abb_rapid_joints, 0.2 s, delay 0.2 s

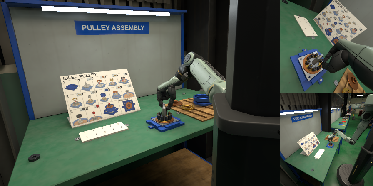R joints -26 6 108 31 -88 -46, 450 315 74, 0 4 -100, 19 98 4, 1, tips 20 42 149, 22 70 150, 8 54 76, -13 52 67. Torso joints 736. Base. Camera -360 150 352, 91 34 -23, 33 -94 -7
MoveAbsJ [-26.4,6.0,108.4,30.5,-88.2,-46.3], vmax, fine, tool0;
g_MoveTo 0.9;
Set_thumb [20.1,42.0,148.6];
Set_index [22.0,69.9,150.0];
Set_middle [8.3,54.1,76.1];
Set_ring [-13.3,51.9,67.4];
Set_torso [736.0];
Set_base [0.0,0.0,0.0];

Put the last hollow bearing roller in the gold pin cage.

g_MoveTo 2.5;
Set_thumb [20.0,40.9,148.7];
Set_index [22.0,71.0,150.0];
Set_middle [8.2,53.5,76.3];
Set_ring [-13.3,52.0,67.4];
